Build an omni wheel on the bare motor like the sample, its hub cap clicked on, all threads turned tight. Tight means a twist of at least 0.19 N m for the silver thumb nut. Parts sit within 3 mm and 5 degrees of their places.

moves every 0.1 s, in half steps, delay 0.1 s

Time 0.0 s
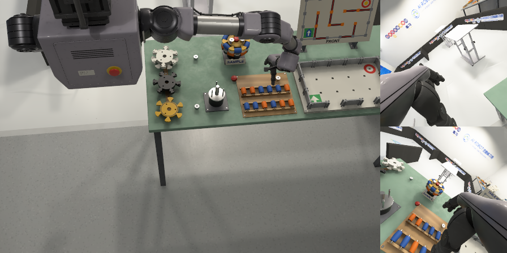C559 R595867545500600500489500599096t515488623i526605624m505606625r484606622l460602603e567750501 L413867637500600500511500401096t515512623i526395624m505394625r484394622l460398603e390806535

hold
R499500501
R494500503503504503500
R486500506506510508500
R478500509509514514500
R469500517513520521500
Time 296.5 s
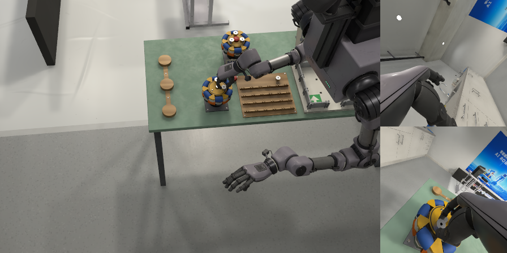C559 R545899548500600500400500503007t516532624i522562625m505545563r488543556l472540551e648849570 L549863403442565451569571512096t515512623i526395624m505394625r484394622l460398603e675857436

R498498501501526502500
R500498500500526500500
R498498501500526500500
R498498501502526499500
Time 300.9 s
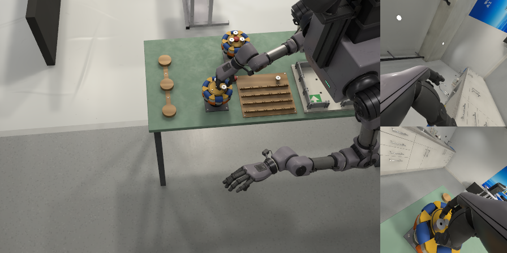C559 R544899548499600501407500462017t515524624i522569625m505544574r489540566l473538560e643844584 L549863403442565451569571512096t515512623i526395624m505394625r484394622l460398603e675857436

R499498498499416498500
R499498498499416498500
R498500497497418499500
R497498499497416499500
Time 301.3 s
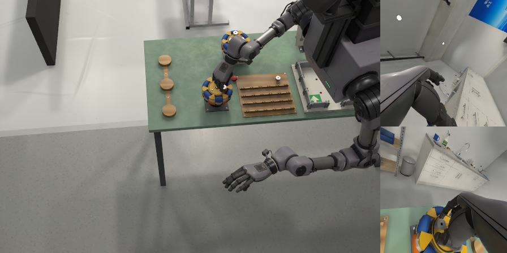C559 R544899548500600501445500417017t515524624i522569625m505544574r489540566l473538560e627833606 L549863403442565451569571512096t515512623i526395624m505394625r484394622l460398603e675857436

R499498498499418498500
R498498497499424498500
R498500497499434498500
R499500498499444498500
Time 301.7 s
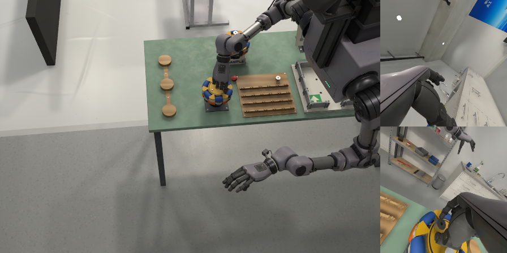C559 R544899548499600500497500400017t515524624i522569625m505544574r489540566l473538560e612830611 L548863403442565451569571512096t515512623i526395624m505394625r484394622l460398603e675857436

R499498498499448498500
R499498498499460498500
hold
R500500500500494500500
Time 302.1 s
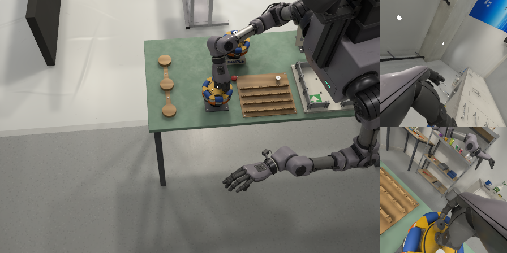C559 R544899547500600499529499404017t515524624i522569625m505544574r489540566l473538560e606835605 L548863403442565451569571512096t515512623i526395624m505394625r484394622l460398603e675857436

hold
R500500500
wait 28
R502502499t500501500i500499500
Rt500504500i499496500
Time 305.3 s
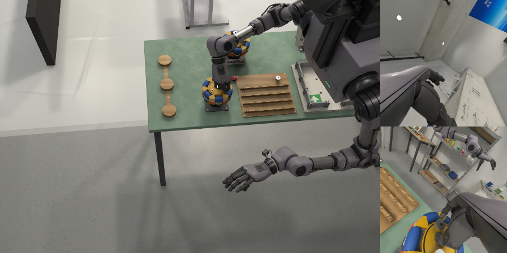C559 R544899547500600499530500404017t515524624i522569625m505544574r489540566l473538560e605836604 L549863403442565451569571512096t515512623i526395624m505394625r484394622l460398603e675857436

hold
Rt500504500i499496500
Rt500504500i499496500
Rt500504500i499496500
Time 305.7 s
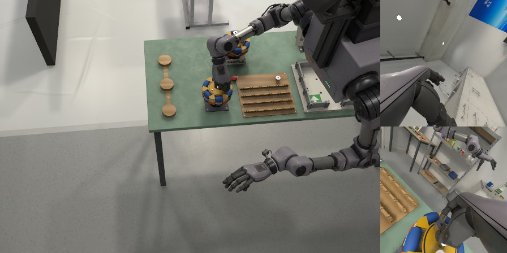C559 R544899547500600499530499404012t515528624i522565625m505544574r489540566l473538560e605836604 L549863403442565451569571512096t515512623i526395624m505394625r484394622l460398603e675857436

Rt500499500i500499500
Rt501512497i499488496m500500499r500500499l500500499
Rt503524491i498476489m500500497r500500497l500500497
Rt504534485i497468483
R500498500502504499500m500500497r500500497
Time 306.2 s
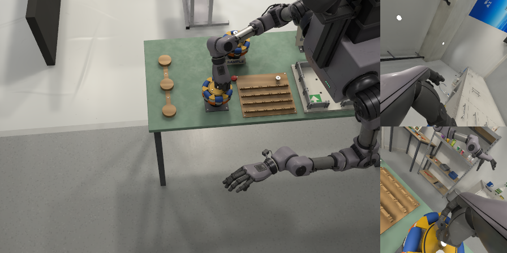C559 R544899547500600499530499404007t514531624i522562625m505544572r489540564l473538558e606836604 L549863403442565451569571512096t515512623i526395624m505394625r484394622l460398603e675857436

R498498501500516500500t506532486i497469484m500500497r500500497l500500498
R497498499500530500500m500500497l500500498
R497498499500536500500t509531486m500500497r500500497l500500498
R497498499500538500500t510531486m500500497r500501497l500500498
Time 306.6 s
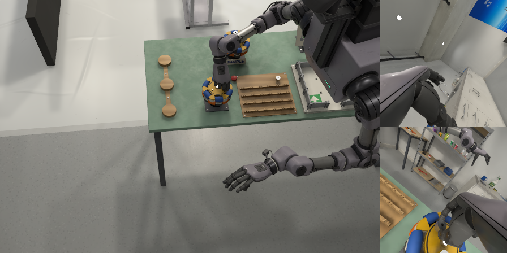C559 R545899547501600500515500401006t510532623i522561625m505544569r489540561l473538555e607834606 L549863403442565451569571512096t515512623i526395624m505394625r484394622l460398603e675857436

R496498500499540503500
R497498502499542503500t511532486m500500497r500501497l500501498
R497498502500544500500
R497498502500542500500
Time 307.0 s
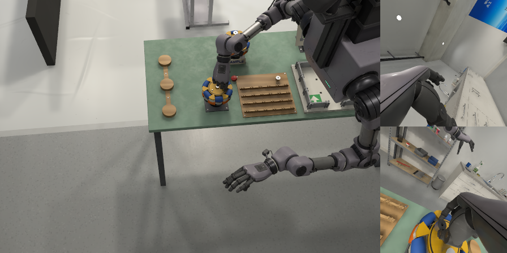C559 R544899548500600500486500401006t511532623i522562625m505544565r488542557l473538553e612830611 L549863403442565451569571512096t515512623i526395624m505394625r484394622l460398603e675857436

R498498501501542502500m500501498r500501499l500501498
R498498501501544502500
R498498501500542500500
R499498503500542500500
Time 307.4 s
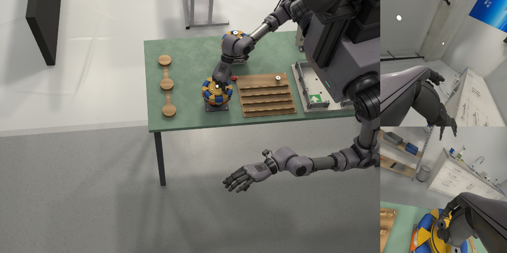C559 R544899548500600500456500410007t513532624i522562625m505545563r488542556l472540551e619829611 L549863403442565451569571512096t515512623i526395624m505394625r484394622l460398603e675857436

R499498503501542502500
R499498503501544502500
R499498503501544502500
R499498503500542500500
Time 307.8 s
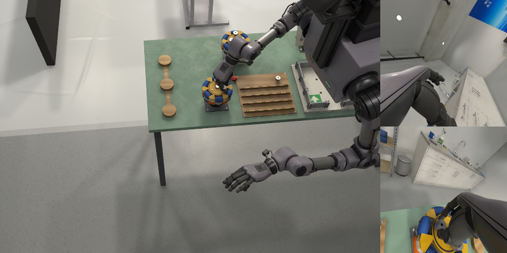C559 R544899548500600499431500428007t513532624i522562625m505545563r488543556l472540551e629833605 L549863403442565451569571512096t515512623i526395624m505394625r484394622l460398603e675857436

R499498503500542500500
R499498503503542501500
R499498503503542501500
R499498503500542500500
